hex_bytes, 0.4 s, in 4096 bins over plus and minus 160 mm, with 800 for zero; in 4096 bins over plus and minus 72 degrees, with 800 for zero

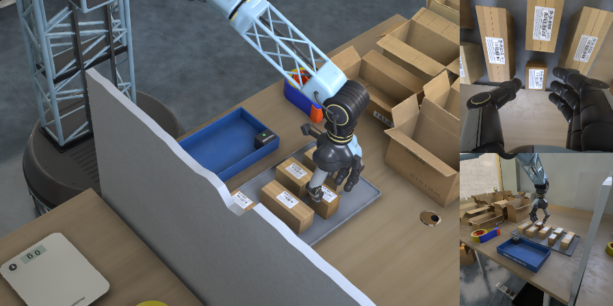R 294 1355 1184, 0 100 1, 71 -1 71, 57, tips 0 -41 176, 30 39 178, 0 39 178, -30 39 178. Base. Camera 1448, 3 72 69, 100 -4 0

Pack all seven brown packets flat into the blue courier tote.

8047F88DD80D8017FF9FB800800800800800800800800800800800800800800800
